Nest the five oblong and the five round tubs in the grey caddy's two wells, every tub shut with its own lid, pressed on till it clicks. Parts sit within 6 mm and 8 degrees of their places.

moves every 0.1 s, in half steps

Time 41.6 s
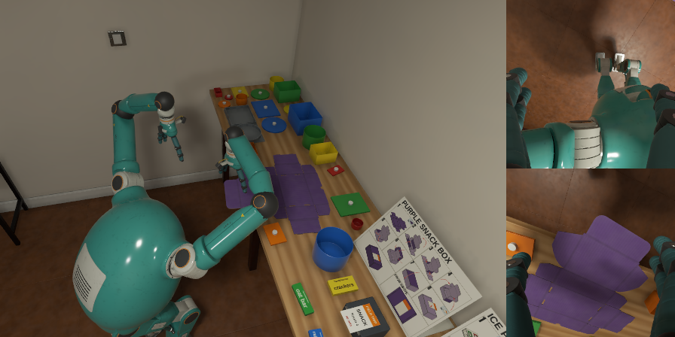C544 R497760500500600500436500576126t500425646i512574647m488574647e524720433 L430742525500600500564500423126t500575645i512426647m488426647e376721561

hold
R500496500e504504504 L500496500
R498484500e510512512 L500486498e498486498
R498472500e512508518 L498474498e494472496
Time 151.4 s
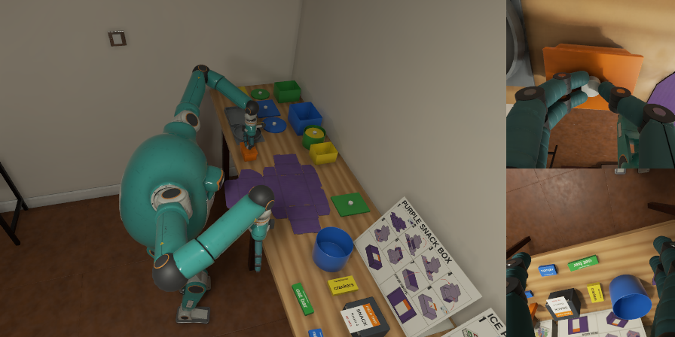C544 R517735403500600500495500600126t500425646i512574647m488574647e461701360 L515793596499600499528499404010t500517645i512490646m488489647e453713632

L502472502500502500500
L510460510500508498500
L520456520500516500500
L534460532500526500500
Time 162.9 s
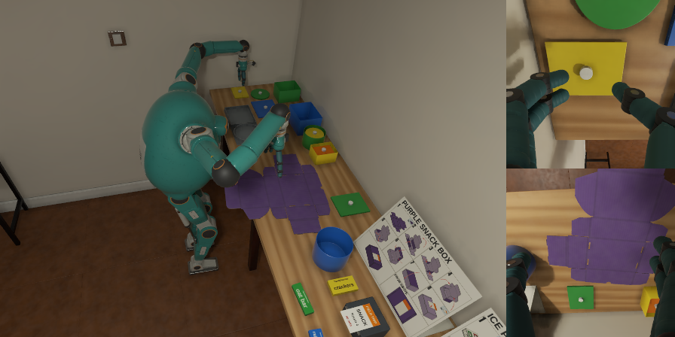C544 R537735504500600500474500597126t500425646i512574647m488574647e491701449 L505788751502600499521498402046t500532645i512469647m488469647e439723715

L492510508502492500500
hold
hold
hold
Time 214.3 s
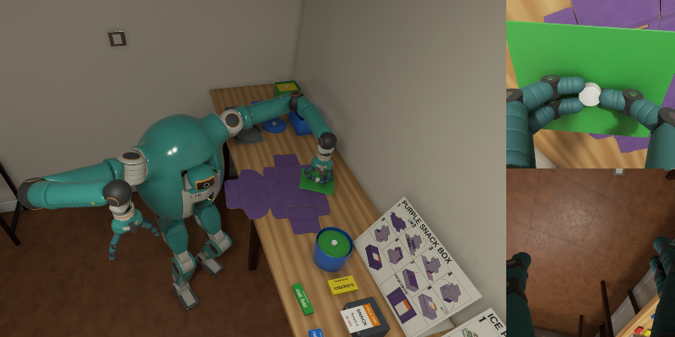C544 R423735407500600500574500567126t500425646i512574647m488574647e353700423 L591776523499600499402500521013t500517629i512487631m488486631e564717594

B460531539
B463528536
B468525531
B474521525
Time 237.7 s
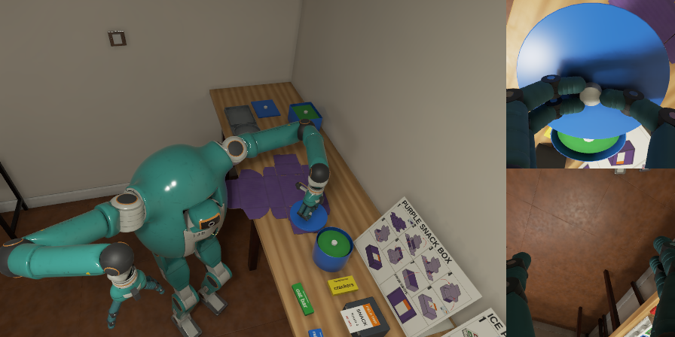C544 R434735354500600500571500570126t500425646i512574647m488574647e364700367 L573771465499600499571502571013t500517629i512487631m488487631e571722540

hold
hold
hold
hold
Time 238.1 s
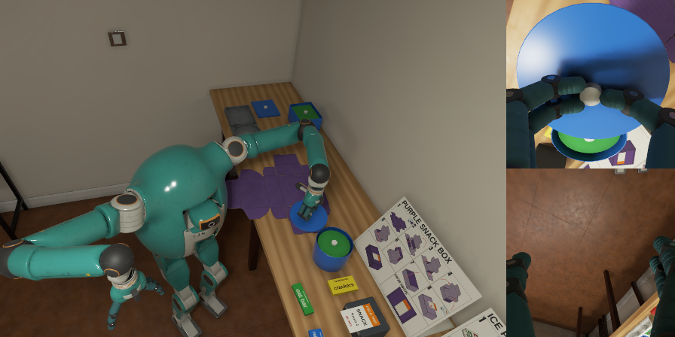C544 R434735354500600500571500570126t500425646i512574647m488574647e364700367 L573771464499600499571502571013t500517629i512487631m488487631e571722540

L520506482496500498500
L543514459492500496500
L561518441492500496500
L571520431492500496500
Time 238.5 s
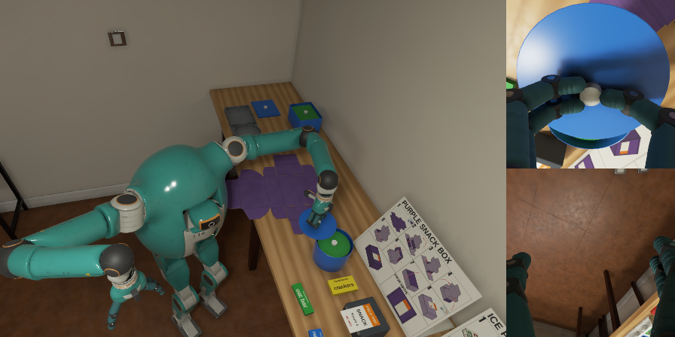C544 R434735354500600500571500570126t500425646i512574647m488574647e364700367 L584774454501600494571504571013t500517629i512487631m488487631e573726534

L571522431492500496500
L565522437492500494500
L547524453
L530524472
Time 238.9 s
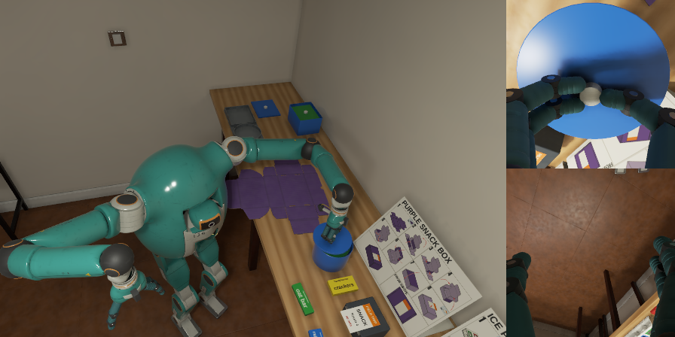C544 R434735354500600500571500570126t500425646i512574647m488574647e364700367 L595778443503599490571505570013t500517629i512487631m488487631e576732521

L514518486498500498500t500487494i500515489m500514491
L504512496
L500506502
hold
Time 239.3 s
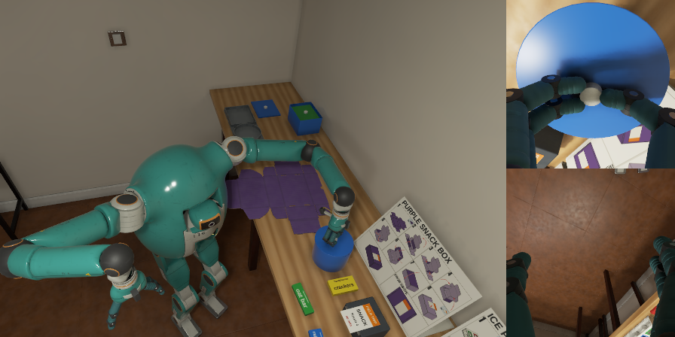C544 R434735354500600500571500570126t500425646i512574647m488574647e364700367 L597781441504599489571505570013t500517630i512487631m488487631e576734520

hold
hold
L500502500
L500504500
hold
L500506500
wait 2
L500500500
L500496500
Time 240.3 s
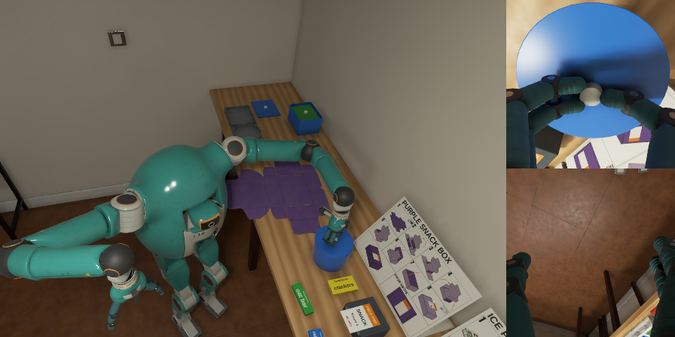C544 R434735354500600500571500570126t500425646i512574647m488574647e364700367 L597781441504599489571505570013t500517629i512487631m488487631e576734520

L502496496
L506496494
L506498494
L506500494
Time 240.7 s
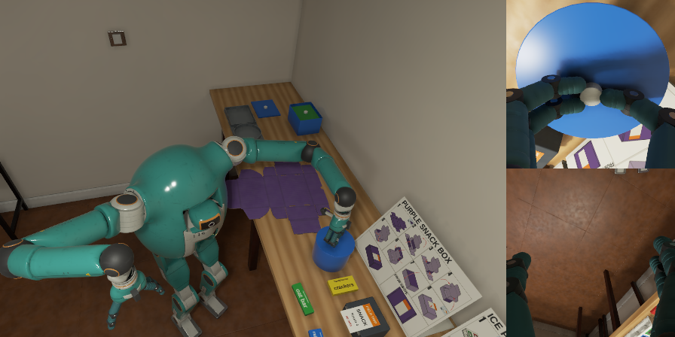C544 R434735354500600500571500570126t500425646i512574647m488574647e364700367 L598781440504599489571505570013t500517630i512487631m488487631e576734519

L506502496502500502500
L504504496504500506500
L502506496506500506500
L502506496506500504500
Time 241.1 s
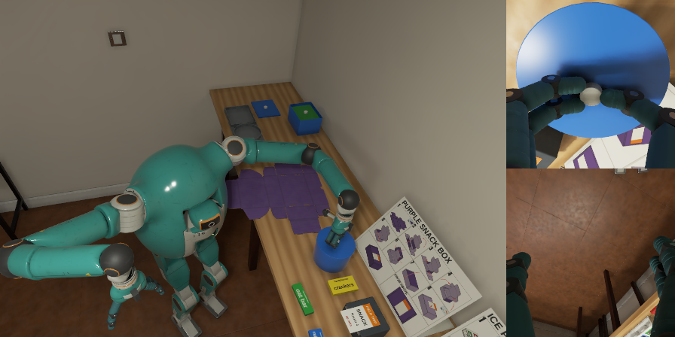C544 R434735354500600500571500570126t500425646i512574647m488574647e364700367 L599782440500600493571505571013t500517630i512487631m488487631e576734516

L502506498504500504500
L502508498502500504500
L502518500
L500528500
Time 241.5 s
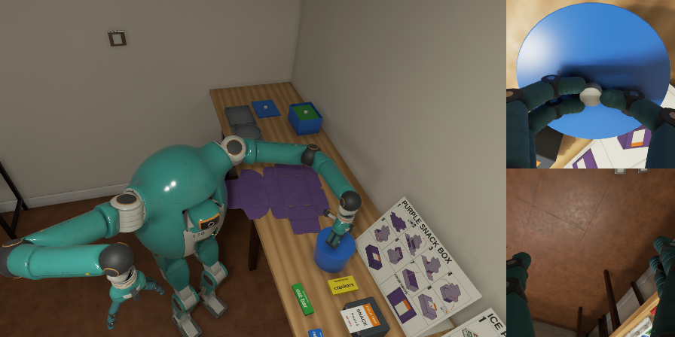C544 R434735354500600500571500570126t500425646i512574647m488574647e364700367 L599782439498600494571506571013t500517629i512487631m488487631e576735514

L500530500
Lt500485491i500512493m500512493
hold
L502526500
L502524500
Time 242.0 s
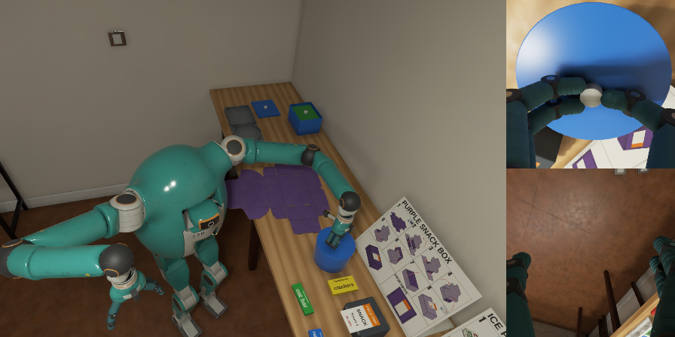C544 R434736354500600500571500570126t500425646i512574647m488574647e365700367 L599783440499600494570505571014t500518628i512487629m488487629e576735514

L502512500
L502500500
L502488500
L500478500
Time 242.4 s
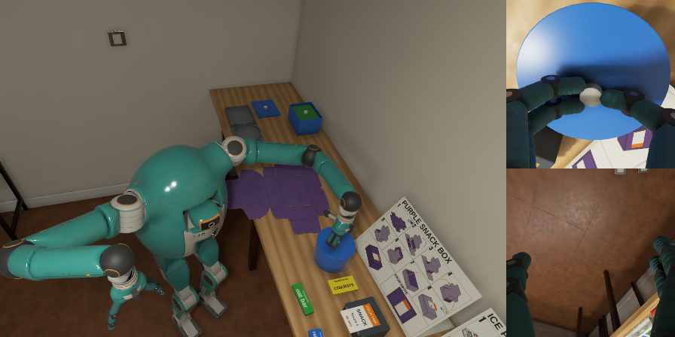C544 R434735354500600500571500570126t500425646i512574647m488574647e365700367 L599782440498600494571506571013t500517628i512487630m488487630e576735513

L494466504500502498500
L484464510500504498500e500476512
L468474522500508500500
L454482537500512500500
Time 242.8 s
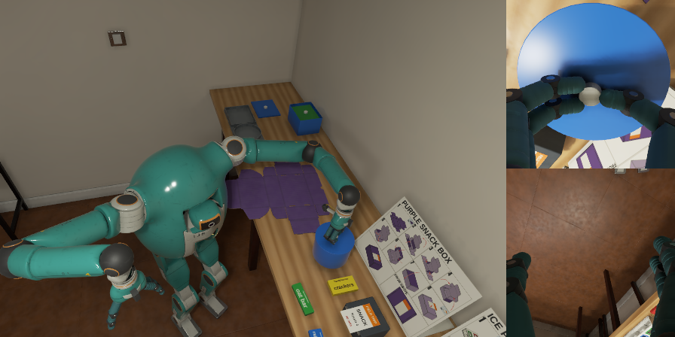C544 R434735354500600500571500570126t500425646i512574647m488574647e364700367 L595776442499600494573505568013t500517629i512487631m488487631e576731517

L439486549500514500500t500486492i500514492m500514493
L427488555500516500500
L421490559500518502500
L421490561500518502500
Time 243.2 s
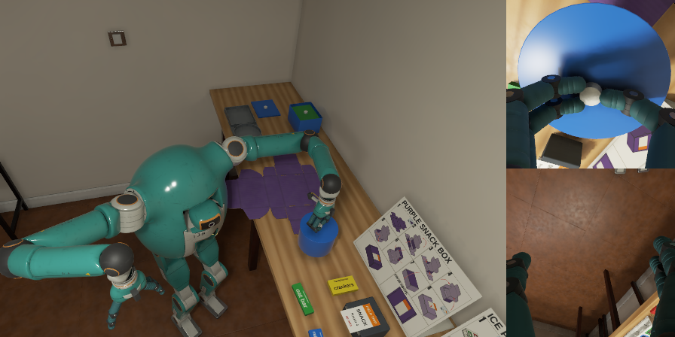C544 R434735354500600500571500570126t500425646i512574647m488574647e364700367 L580773454499600494581505559013t500517629i512487631m488487631e574728531

L427490557500518502500
L433490549500516502500
L445490541500514502500
L456492533502510502500
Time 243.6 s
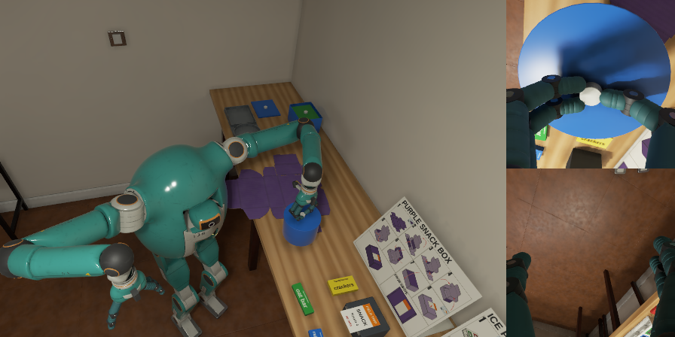C544 R434735354500600500571500570126t500425646i512574647m488574647e364700367 L567772464498600494587505550013t500517629i512487632m488487632e569721543

L468494524502508500500
L478496516500506500500
L488496508
L496498502500500502500
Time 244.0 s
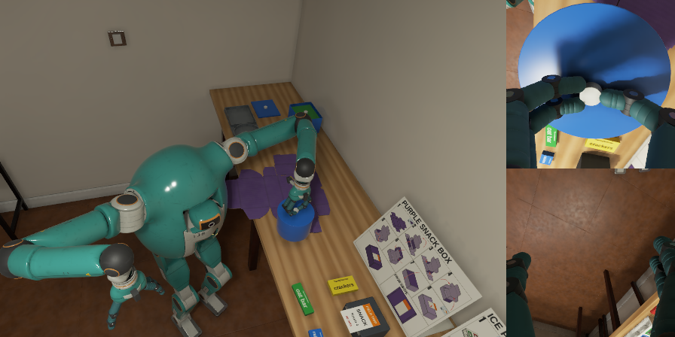C544 R434735354500600500571500570126t500425646i512574647m488574647e364700367 L560771469498600494589504545013t500517629i512487632m488487632e567718547

hold
hold
hold
B498502504
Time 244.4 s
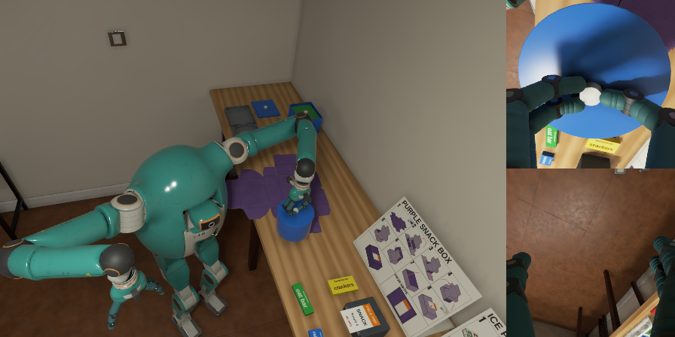C544 R434735354500600500571500570126t500425646i512574647m488574647e364700367 L560771469497600494589505545013t500517629i512487632m488487632e567719547

B494507513
B487514525
B481520537
B476525547
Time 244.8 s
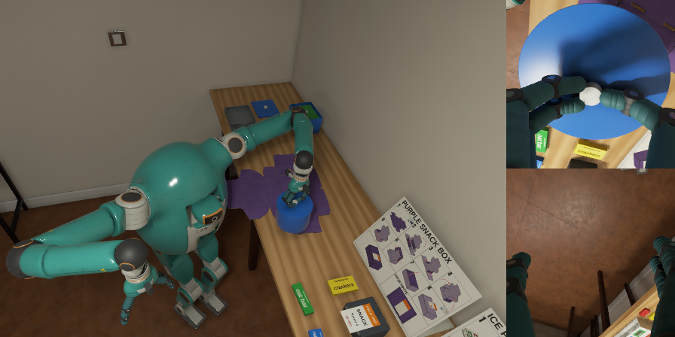C544 R441736358500600500567500574126t500425646i512574647m488574647e372700369 L561771480497600494587505550013t500517629i512487632m488487632e562719562

B472529554
B470531558
B469531560
B470530559
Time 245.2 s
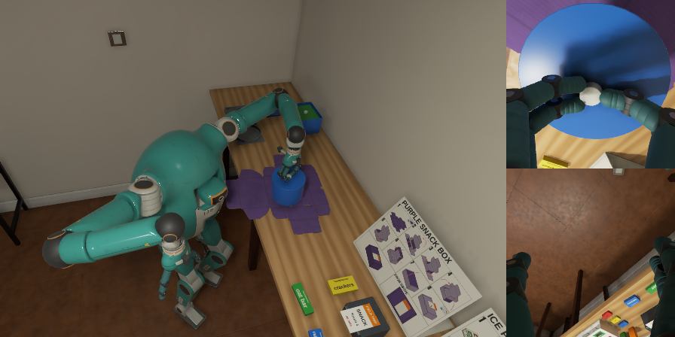C544 R462735380500600500552500586126t500425646i512574647m488574647e392700375 L557771522499600494575505565013t500517629i512487632m488487632e544719600

B472528554
B476525547
B481520538
B487514526
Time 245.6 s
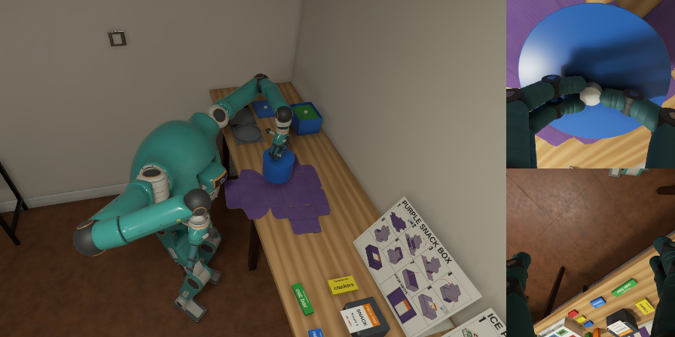C544 R475735399500600499539501592126t500425646i512574647m488574647e406700384 L548771554500600493565505576013t500517629i512487632m488487632e524719628

B494507514
B498503506
B499505507
B497511515
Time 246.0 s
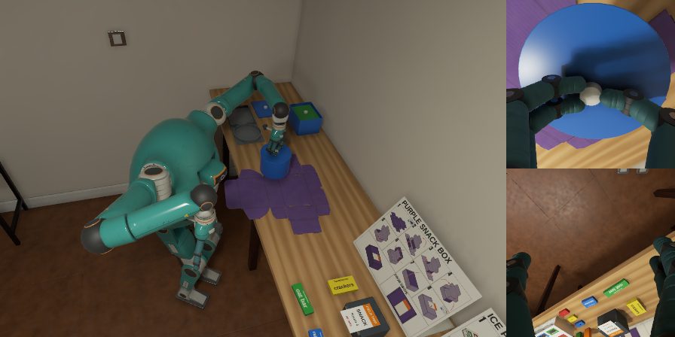C544 R478735402500600500536500593126t500425646i512574647m488574647e410700386 L546771559500600494563505578013t500517629i512487632m488487632e520719634

B494518525
B492524532
B490528538
Li500514491m500513491 B489531543
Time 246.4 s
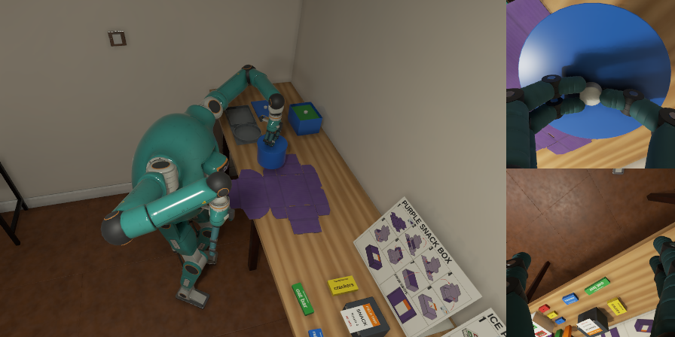C544 R489735417500600500527500596126t500425646i512574647m488574647e423700394 L542771579500600494555505583013t500517629i512487632m488487632e509719651

B488533546
B488534548
B488534548
B488533547
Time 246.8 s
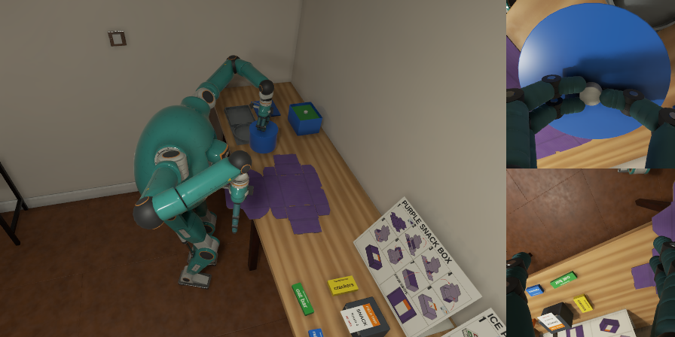C544 R503735441500600500512500599126t500425646i512574647m488574647e441700408 L532771609501600494542505591013t500517629i512487632m488487632e489719675

B489531544
B490528540
B491524534
B493520528
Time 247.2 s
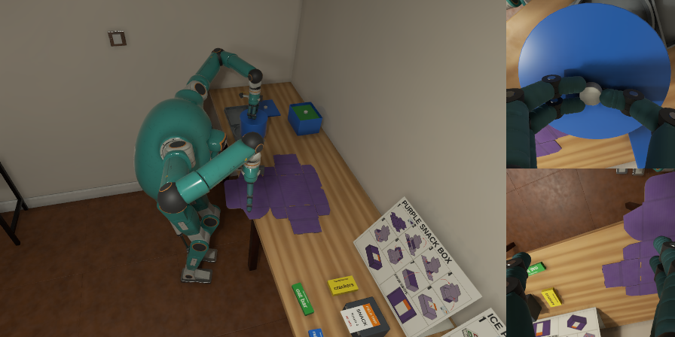C544 R512735463500600500500500600126t500425646i512574647m488574647e454700422 L519771633502600494531505595013t500517629i512487632m488487632e469719693

B495514520
B497508512
hold
hold
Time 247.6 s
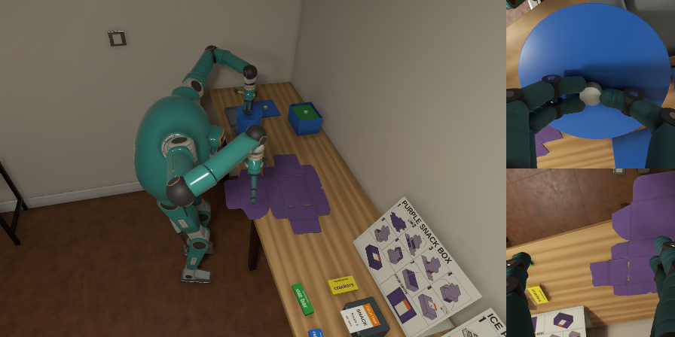C544 R514735470500600499496501600126t500425646i512574647m488574647e458700427 L514771641502600494527505596013t500517629i512487632m488487632e461719698

hold
hold
hold
L500486500
